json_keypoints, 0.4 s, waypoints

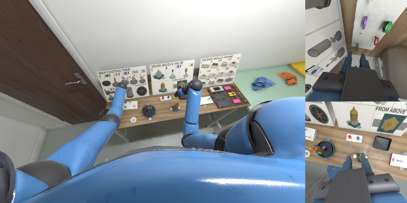R 510 -283 218, 39 15 -91, 35 -94 0, 30. L 624 245 73, 3 50 -87, -100 7 0, 27. Base. Camera 97 -12 875, 50 -9 -86, -17 -99 0
{"right": {"points": [463.5, -300.6, 326.9, 501.9, -259.8, 217.9, 519.1, -306.3, 217.8]}, "left": {"points": [620.1, 185.2, 177.1, 600.9, 246.5, 73.0, 647.5, 243.3, 73.1]}, "base": [0.0, 0.0, 0.000]}

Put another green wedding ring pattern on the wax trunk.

{"right": {"points": [463.5, -300.0, 327.1, 501.8, -259.1, 218.1, 519.0, -305.7, 218.0]}, "left": {"points": [621.6, 185.4, 141.7, 603.1, 246.8, 37.6, 649.7, 243.2, 37.7]}, "base": [0.0, -0.1, 0.000]}
